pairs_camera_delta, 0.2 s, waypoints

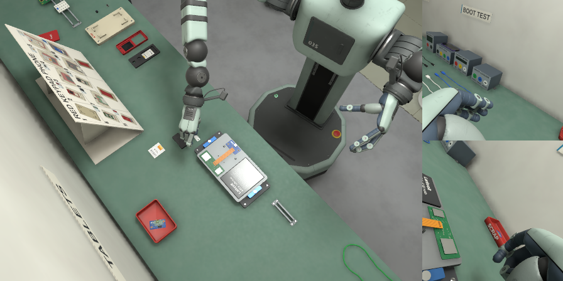R -56 -2 1101, -1 65 76, -28 73 -63, 20, tips 13 17 91, 14 62 91, 5 37 63, -8 34 55. L 324 -30 823, -86 26 44, -14 -95 29, 81, tips 13 10 103, 18 -89 104, 3 -89 105, -11 -90 102. Base. Camera 1911, -2 -39 -92

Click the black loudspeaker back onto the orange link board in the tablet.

R: position x=-38 y=-10 z=+16 rotation rx=+8.3 ry=+15.6 rz=+17.7 grip=+1 thumb thumb_x=+0 thumb_y=+0 thumb_z=+0 index index_x=+0 index_y=+0 index_z=+0 middle middle_x=+0 middle_y=+0 middle_z=-2 ring ring_x=+0 ring_y=+0 ring_z=+0 | L: position x=+0 y=+0 z=+0 | base forward=+0 left=+0 turn_left=+0.0
